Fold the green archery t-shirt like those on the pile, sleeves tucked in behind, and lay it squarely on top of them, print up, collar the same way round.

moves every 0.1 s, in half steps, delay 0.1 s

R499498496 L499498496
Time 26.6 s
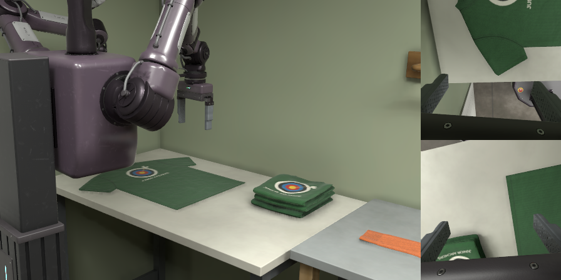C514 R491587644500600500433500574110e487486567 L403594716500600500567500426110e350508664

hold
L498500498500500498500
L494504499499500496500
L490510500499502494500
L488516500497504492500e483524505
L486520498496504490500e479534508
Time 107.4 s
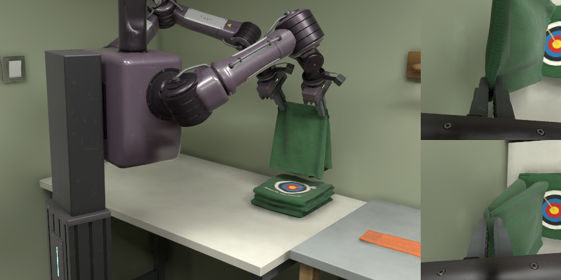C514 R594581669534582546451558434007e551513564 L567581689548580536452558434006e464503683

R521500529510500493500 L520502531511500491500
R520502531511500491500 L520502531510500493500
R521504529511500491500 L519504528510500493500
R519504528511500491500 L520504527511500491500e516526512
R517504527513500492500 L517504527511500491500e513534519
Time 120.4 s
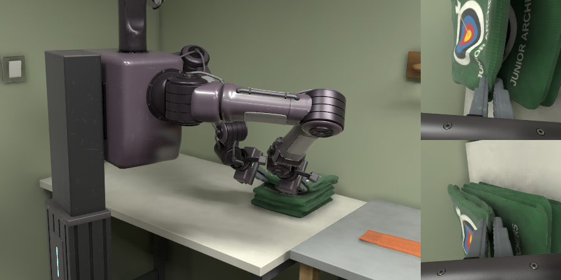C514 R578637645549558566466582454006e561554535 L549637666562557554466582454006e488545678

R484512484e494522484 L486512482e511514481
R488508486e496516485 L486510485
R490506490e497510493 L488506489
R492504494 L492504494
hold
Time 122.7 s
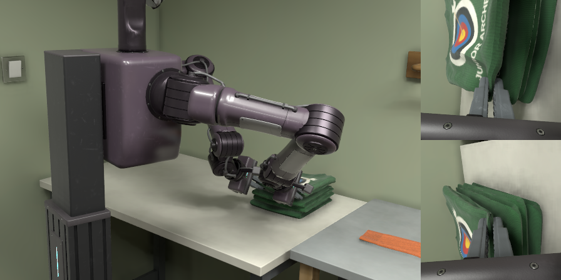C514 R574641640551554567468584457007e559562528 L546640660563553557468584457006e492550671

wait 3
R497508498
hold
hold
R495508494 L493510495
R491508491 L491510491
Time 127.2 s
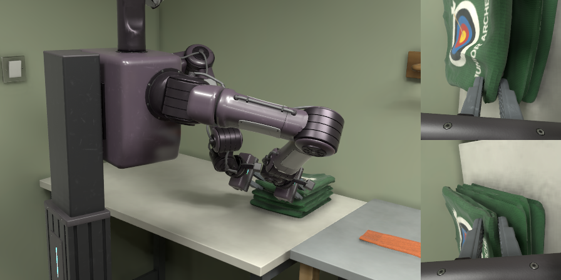C514 R575640642549557566466582454019e559563528 L547640662562556555466582454019e492543670

R500502503
hold
hold
R500500503500500500509 L501502506500500500509
R500496503 L501498506
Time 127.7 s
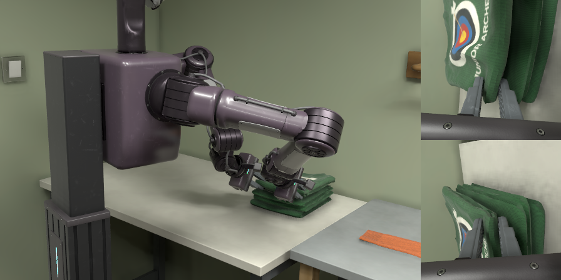C514 R575640642549557566466582454019e559563528 L547639662562556555466582454020e491543671

R499490502 L499494504
R497486500 L498490503
R496488499 L497486500
R495488497500500500500 L493490495
R493490495 L492492494
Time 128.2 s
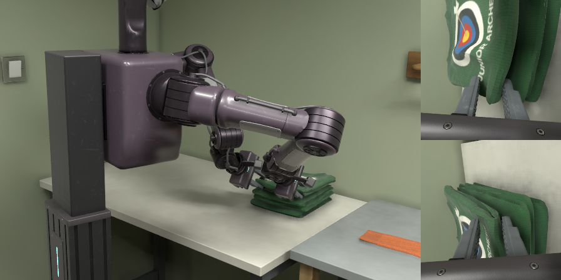C514 R575637642549557566466582454028e558562527 L547637662562556555466582454028e491542671

R491492491 L491494491
R489494487e499492494 L489496487
R488494486 L488496486
R486496485 L486494485497500500500
R486496485497500500500 L486494485
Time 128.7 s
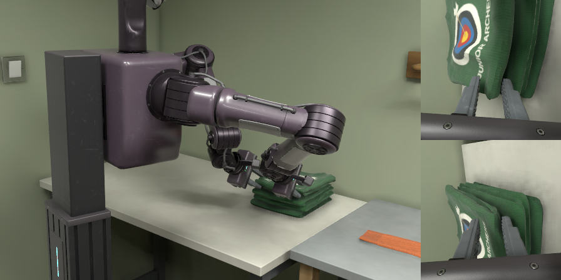C514 R572636638549557566466582454028e558561524 L544636659562557554465582454028e492542670

R486494485496500502500 L486492485496500502500e504492491
R486490485495500504500 L484492484e503480485
R486490485495500504500 L484490484496500502500e502478487
R486490482496500502500 L484490484495500504500e501480488
R483488483496500502500 L486488482495498504500e500478490
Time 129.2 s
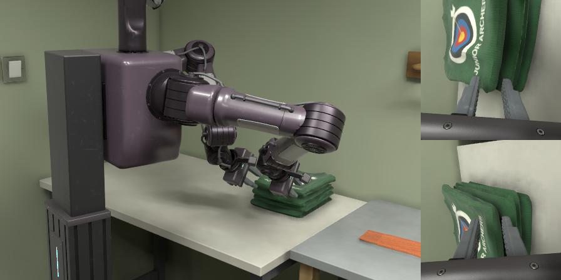C514 R569634634547561564464579451028e556559520 L541634654561560552464579451028e492537667

R486488482495500504500 L486488482495500504500e499480492
R488490486 L486490485496500502500e499478492
R490492490496500502500 L488492489e502482484
R492496494 L492496494499500502500
R497498498500500500500
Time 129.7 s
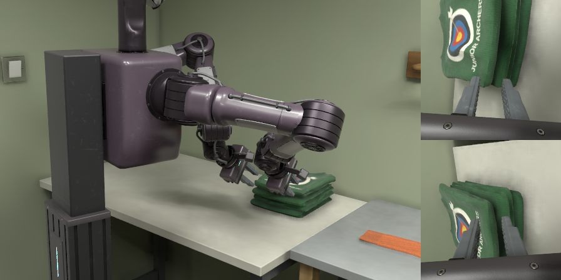C514 R566632630546564561462577448028e555557517 L538632651559563550462577449028e492532663

R497500500
L497498500
R497498500500500500540 L497498500500500500540
R498494496499500502540 L494494501499498502540
R497490493496502502540 L489490502498498503540
R498486489493502503540 L480486503495496504540e491474506
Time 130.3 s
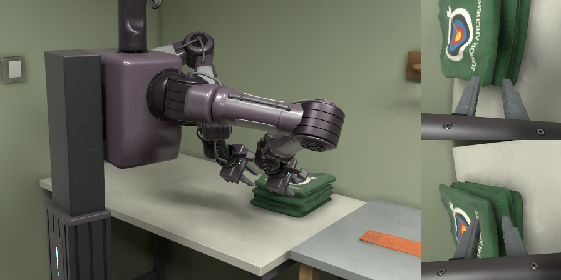C514 R567631630545565561461576448038e555556516 L538631651558564550461576447029e492531665

R500480486491504506540 L473482508493494507540e485456504
R505476479488506506540 L466476510490492510540e477446508
R509472474487506508536 L462472512488492514540e469446520
R511472474486506510500 L461472517488490516532e464454533
R513474475483506510500 L462474522488490516500e461468544
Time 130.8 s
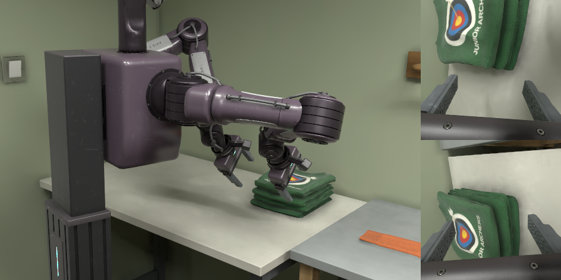C514 R568625624543573553454568443109e555552516 L530625654548574548458567439100e485518669

R515476476485506511500 L465476524487492511500
R516478477487506511500 L467478526487494508500
R518480478490506510500 L468480528489496509500
R519478479492506511500 L469480530489496509500
R523480482492508511500 L471480531490494507500
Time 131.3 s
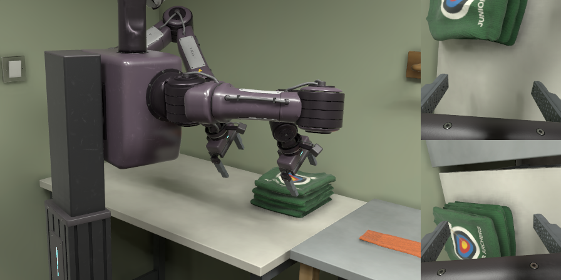C514 R573619618537583541444556439110e555547516 L521619661537583541455555429110e472512683

R526480484492508511500 L470480532488494506500
R525482486490506510500 L470482532488496506500
R528480488490506510500 L470482535490496507500
R531482488492506511500 L471484538489496509500
R533484489492506511500 L472484539487496508500
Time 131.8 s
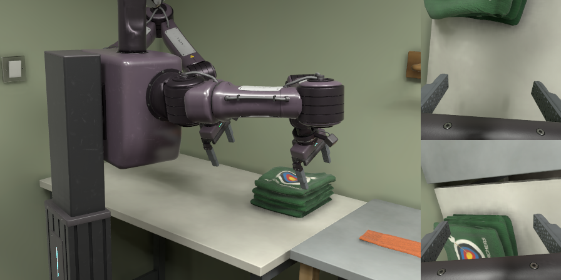C514 R581614614530590532435544438110e556544518 L514614670529590534456544422110e455511696

R536484491493506510500 L472486539488496506500
R537484492493506510500 L473486542490496507500
R539488491492506511500 L474488543490496507500
R539490493492506511500e510482534 L479490544488494506500
R535492496493506507500e508478533 L481494540491496506500
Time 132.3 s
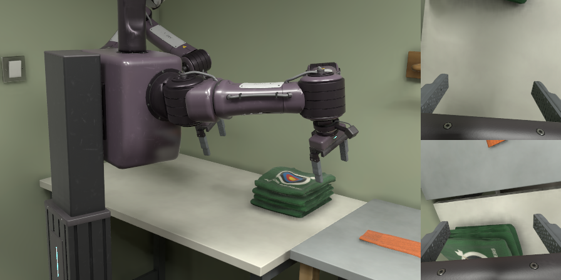C514 R592611611521595524427532440110e558541524 L507611681521595524456531416110e437514705

R530492496494504505500e505474531 L483496534494498505500
R520496497497504505500e503478524 L488496524495498504500
R512496496e501484516 L494496515
Re504494512 L495496507
R501498498500500500500 L497498500
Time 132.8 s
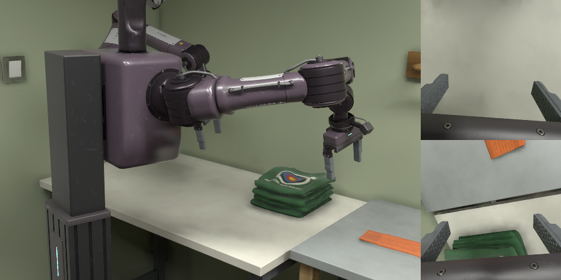C514 R599610610518596520423526441110e558536528 L504610689518597519457525414110e431516707

hold
hold
hold
hold
hold
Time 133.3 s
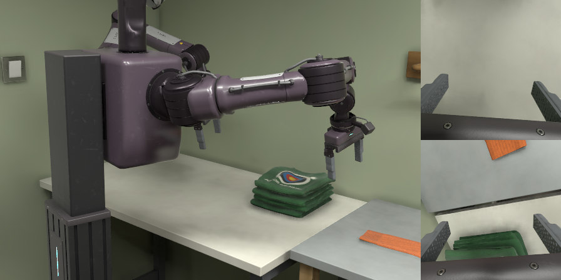C514 R599610610518596520423526441110e558536529 L504610689518596520457525414110e431516707

hold
hold
hold
hold
hold
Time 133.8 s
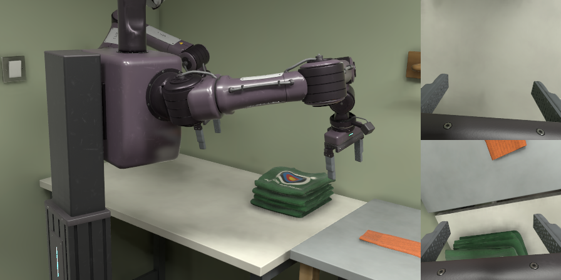C514 R599610610518596520423526441110e558536529 L504610689518596520457525414110e431516707

done
